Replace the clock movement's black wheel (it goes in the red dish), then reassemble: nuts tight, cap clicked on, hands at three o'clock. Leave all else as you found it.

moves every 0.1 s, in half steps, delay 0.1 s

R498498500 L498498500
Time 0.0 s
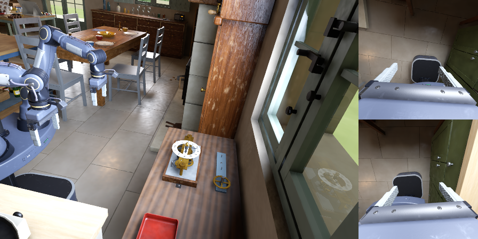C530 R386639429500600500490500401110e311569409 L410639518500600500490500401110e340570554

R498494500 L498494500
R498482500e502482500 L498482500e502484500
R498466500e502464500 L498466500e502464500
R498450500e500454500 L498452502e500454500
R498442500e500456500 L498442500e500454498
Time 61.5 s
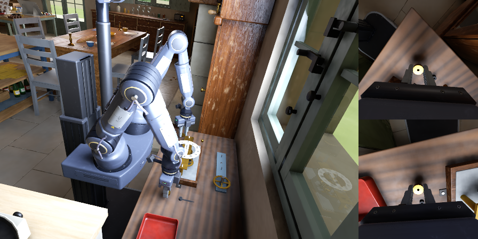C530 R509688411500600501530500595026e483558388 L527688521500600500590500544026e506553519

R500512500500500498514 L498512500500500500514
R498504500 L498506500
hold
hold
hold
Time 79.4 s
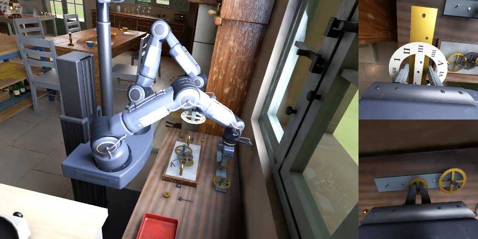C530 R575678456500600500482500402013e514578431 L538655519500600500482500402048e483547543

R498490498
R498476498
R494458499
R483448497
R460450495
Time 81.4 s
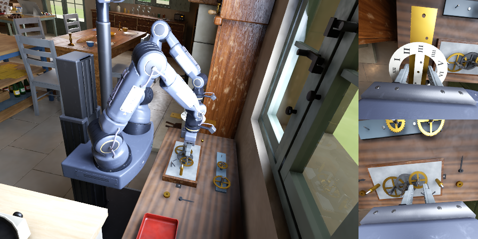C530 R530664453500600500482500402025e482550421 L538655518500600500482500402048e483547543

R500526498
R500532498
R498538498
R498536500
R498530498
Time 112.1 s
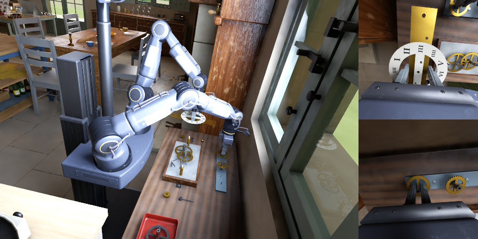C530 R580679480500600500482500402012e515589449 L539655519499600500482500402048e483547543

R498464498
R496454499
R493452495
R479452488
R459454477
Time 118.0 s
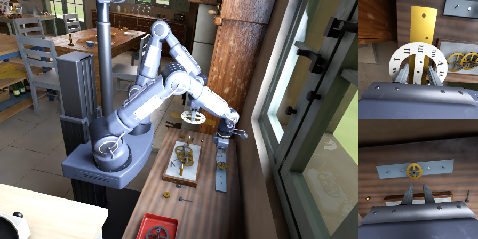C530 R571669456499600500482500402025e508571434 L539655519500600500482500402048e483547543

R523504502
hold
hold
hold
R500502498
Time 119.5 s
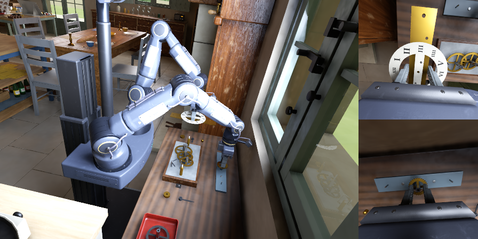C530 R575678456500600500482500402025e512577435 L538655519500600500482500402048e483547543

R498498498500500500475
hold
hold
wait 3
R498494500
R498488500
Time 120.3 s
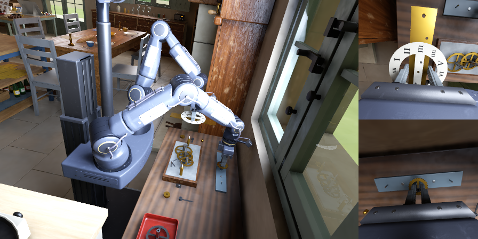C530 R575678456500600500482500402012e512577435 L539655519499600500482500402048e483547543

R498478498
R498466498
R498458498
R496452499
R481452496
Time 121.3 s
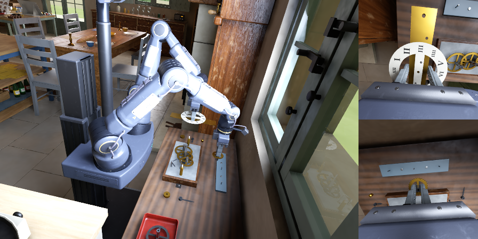C530 R561660453500600500482500402012e495559429 L538655519499600500482500402048e483547543

R396466479
R392476480
R394490478
R396502479
R413512482
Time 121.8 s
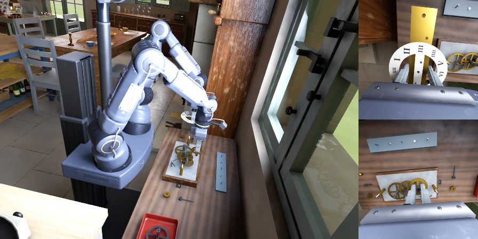C530 R534654448500600500482500402012e476547420 L538655518499600500482500402048e483547543

R432516487
R460516491
R483514497
R496510499
hold
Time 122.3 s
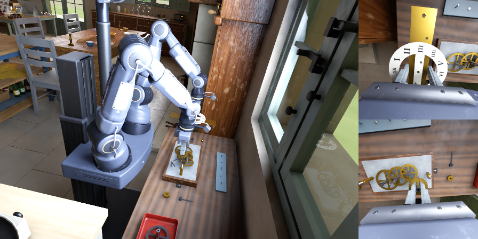C530 R522659445500600500482500402012e472546419 L539655518500600500482500402048e483547543

hold
hold
R498500500
R498504500
R498508500
R498510498
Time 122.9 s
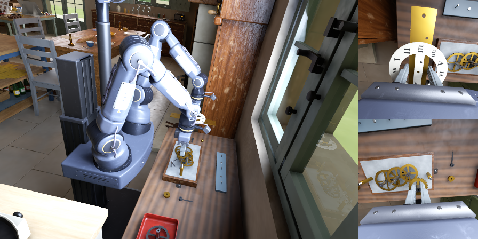C530 R522660446500600500482500402012e473546419 L538655518500600500482500402048e483547543

R498510498
R498510498
R498508498
hold
hold
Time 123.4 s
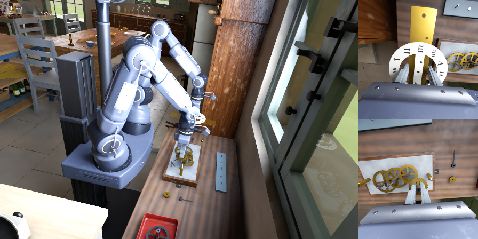C530 R522662445500600500482500402012e474547420 L538655518500600500482500402048e483547543

hold
R498506500
R498514500
R498528500
R498536498
R498538498
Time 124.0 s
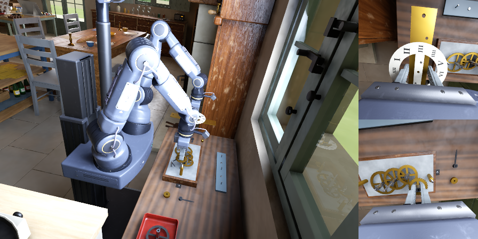C530 R522668445500600500482500402012e478548422 L538655518500600500482500402048e483547543

R498532500
R498522500
R498512498500500498513
R498504498
hold
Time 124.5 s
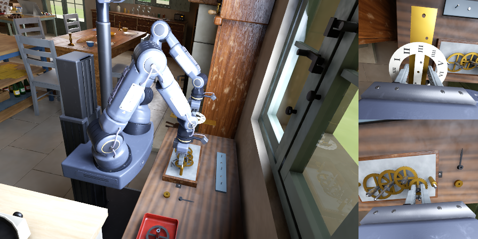C530 R522673445501600500482500402014e482550425 L538655518500600500482500402048e483547543

hold
hold
R498488500 L498496498500504498500
R498472500 L497496496500510498500
R498450498 L497494494500522500500
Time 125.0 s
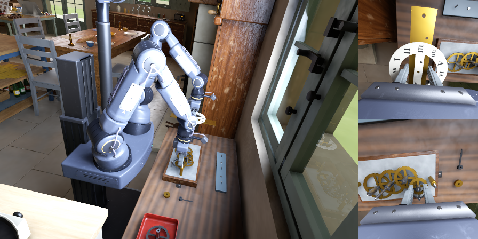C530 R522671446501600500482500402025e480549424 L539655518500600500479500402048e483547543

R497438493 L497494493500530500500
R490442478500492500500 L496494491500534500500
R481456457500484500515 L496496491500536500500
R470482430500474502500 L496496491500538500500
R463504411500468500500 L497494493500538500500
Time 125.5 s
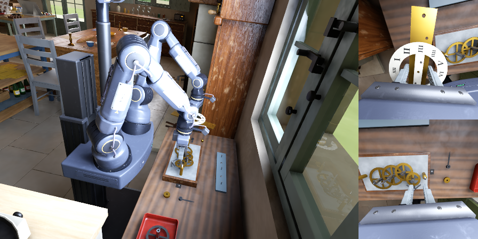C530 R518659435500600500495500400025e469545413 L538655516500600500447500415048e484547543

R461520404500464500500 L497494493502536500500
R462530408500462500500 L497494493502536500500
R470544426498462500500 L496496491500536500500
R474560440498462500500 L496496491500538500500
R481570457500464500500 L497496482500536500500
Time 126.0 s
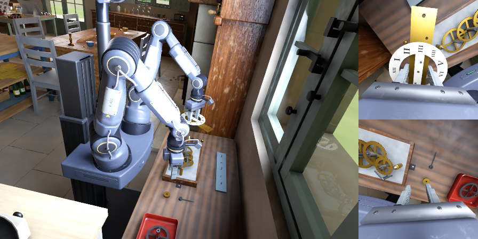C530 R510671415500600500529500404040e467547403 L538655514500600501422500437048e484547543

R485572464500466500500 L494496469500538500500
R489556476500474500500 L488496447500538500500
R491536485500482498500 L485496432500536500500
R495516493 L483496420500536500500
R497504496 L482496416498538500500
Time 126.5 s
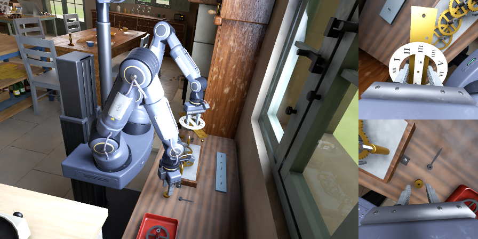C530 R509682411501600501545500411040e478551401 L535655500500600501407500463048e489548539

L481496414498538500500
L483496414498538498500
L483496414500536498500e529504452
L482496416500536500500e529504450
L482498418500536500500e529508452
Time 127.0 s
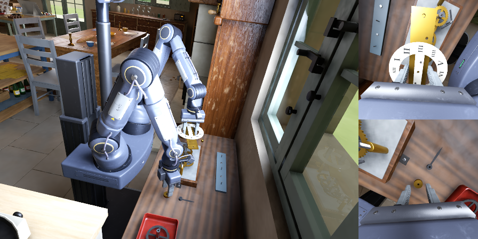C530 R509682410501600500545500410040e479551401 L531656478500600500400500497048e497548528

L484500426500534500500e528512456
L487504441498526500500e523512461
L492506461498516500500
L496508480498508500500
L497504493
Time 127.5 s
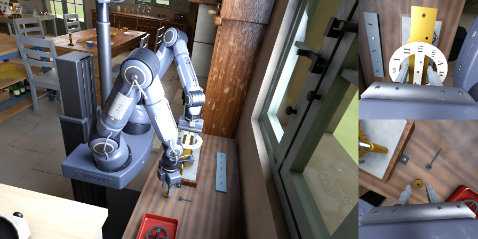C530 R509682410501600500545500410040e478551401 L529658464500600500401500517048e502551520

L498500500
hold
L498496502
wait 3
R498500502
R501500504
hold
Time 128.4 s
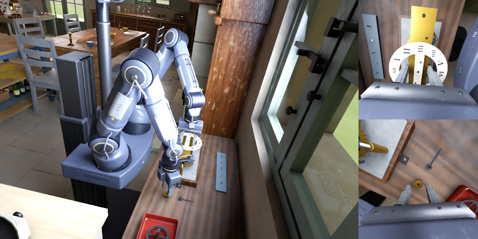C530 R509682410501600501545500410040e479551402 L529659464499600500402499517048e502551519

hold
hold
L498498500
L498502500500502498500
L498504500
L498506500
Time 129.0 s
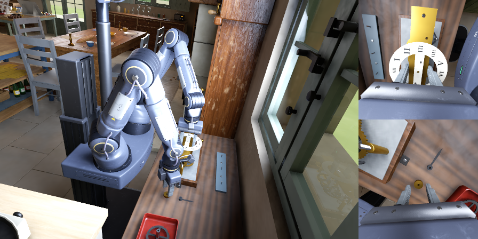C530 R509682411501600501545500410040e479551402 L529660464500600500402500518048e503551519

L498508500
L498508500
L498506500
L498506502
L498508502
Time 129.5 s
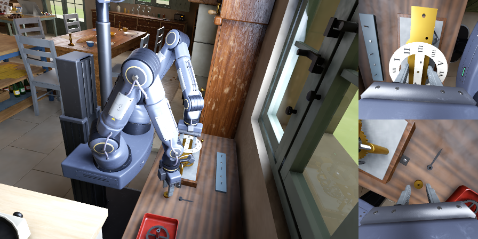C530 R509682411501600501544500410040e479551402 L529663464500600500402500518048e504552517

L498508502
L498508500
L498506500
L498506500
L498506500
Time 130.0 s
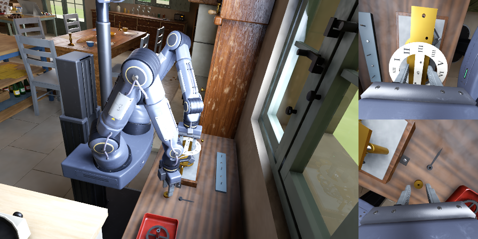C530 R509682411501600501544500410040e479551402 L529666464500600500402500518048e506553516

L498508500
L498508500
L498508500
L498506500
L498506500
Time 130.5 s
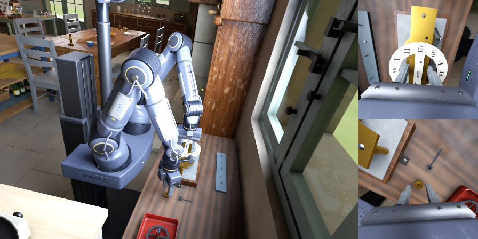C530 R509682411501600501544500410040e479551402 L529669464500600500402500518048e507554514

L498506502
L498506502
hold
hold
L498496500
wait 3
L498498500500500500510
hold
hold
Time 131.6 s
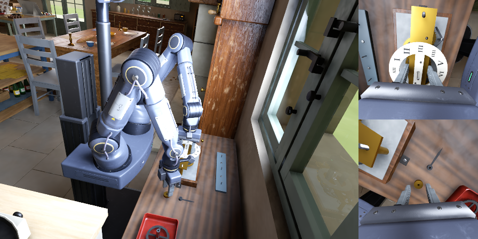C530 R509682411501600501544500410040e479551402 L529671464500600500402500518048e508555513

hold
hold
L498500502
hold
L498492502
L498480500
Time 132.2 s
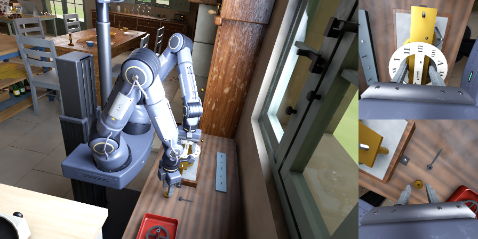C530 R509682411501600501544500410040e479551402 L529670464500600500402500518058e508554514

L500458500
L500440500
L498428502
L497426507500498500500
L498440523500492500500
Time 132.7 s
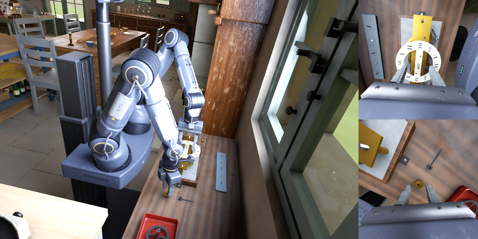C530 R509682411501600501544500410040e479551402 L529655464500600500402500518058e501550521

L498466543500484500482
L497494570500476500500
L497512590500470500500
L497524600500466502500
L496526605502464502500
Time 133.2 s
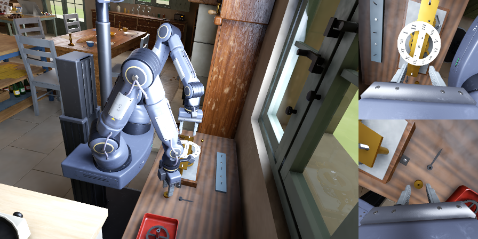C530 R509682411501600501545500410040e479551402 L528654483500600499400500496047e492547533

L496526605502464500500
L498526604500466498500
L497532598500466500500
L497538590502464500500
L498550574502464500500
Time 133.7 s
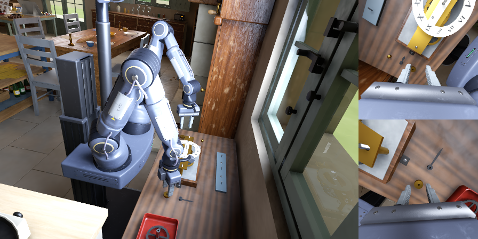C530 R509682411501600501544500410040e479551402 L528663510500600500408500462040e485547542

L497562560502464500500
L497570545500466500500
L497570537500468500500
L499556527500474500500
L499536516502482500500
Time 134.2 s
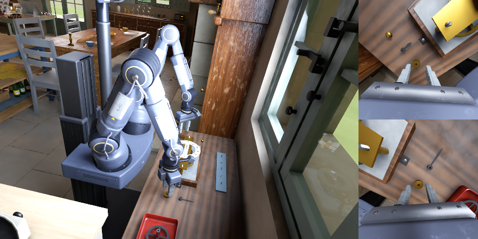C530 R509682411501600500544500410040e479551402 L527679520499600500421499439040e497551540

L498520511502490498500
hold
hold
L500498498500500500500
hold
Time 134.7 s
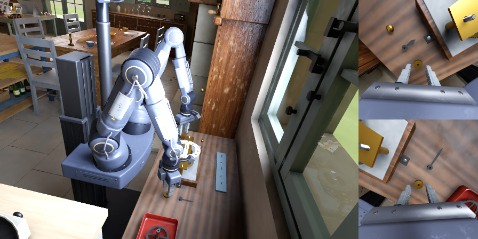C530 R509682411501600500545500410040e479551402 L527682521500600500423500436040e500552538

hold
R498504500 L498504500
R498512500 L498512500
R498522498498500502500 L498522500
R498530498 L498530500
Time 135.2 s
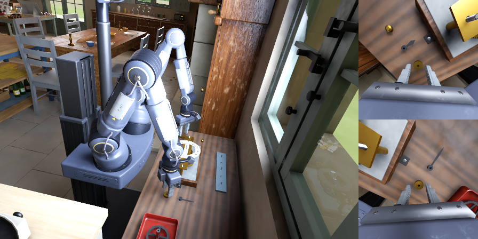C530 R509685411500600500545500410040e482552402 L527685521500600500423500436040e503553537

R498530500500500500500 L500530500
R498522500 L500522498
R498512500 L498510498
hold
L498500500
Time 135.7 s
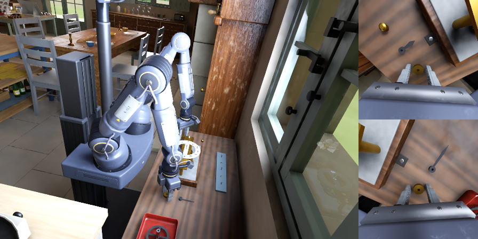C530 R509689411500600500545500410040e488555404 L527689521500600500423500436040e508556534

R498498500500500500460 L498500500500500500460
hold
hold
hold
hold
hold
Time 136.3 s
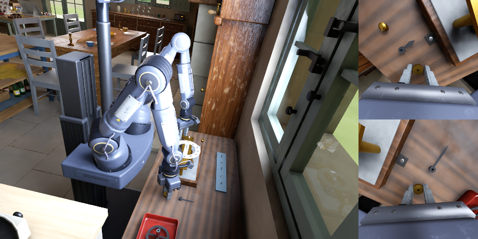C530 R509689411500600500544500410025e488555404 L527689521500600500423500436026e508556534

hold
R498490500 L500490500
R498478502500498500500 L500478498500498500500
R502456508500492500500 L498456490500492500500
R505436515500484500500 L497434482500484500500
